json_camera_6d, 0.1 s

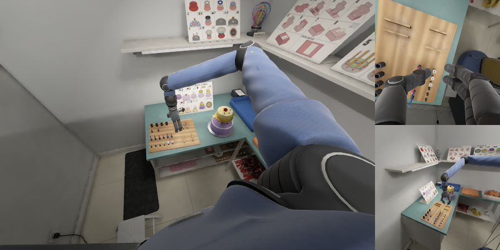R -83 21 971, 9 73 68, 39 60 -70, 28, tips 0 -26 177, 15 25 178, -15 24 178. Base. Camera 914, 0 -68 -73
{"arm": {"position": [-0.083, 0.021, 0.971], "rotation": [0.914, -0.330, 0.235, 0.395, 0.596, -0.699], "gripper": 0.028, "thumb": [0.000, -0.026, 0.177], "index": [0.015, 0.025, 0.178], "middle": [-0.015, 0.024, 0.178]}, "base": [0.000, 0.000, 0.000]}

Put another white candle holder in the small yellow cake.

{"arm": {"position": [-0.141, 0.056, 0.981], "rotation": [0.917, -0.323, 0.236, 0.391, 0.602, -0.696], "gripper": 0.028, "thumb": [0.000, -0.026, 0.177], "index": [0.015, 0.025, 0.178], "middle": [-0.015, 0.024, 0.178]}, "base": [0.000, 0.000, 0.000]}
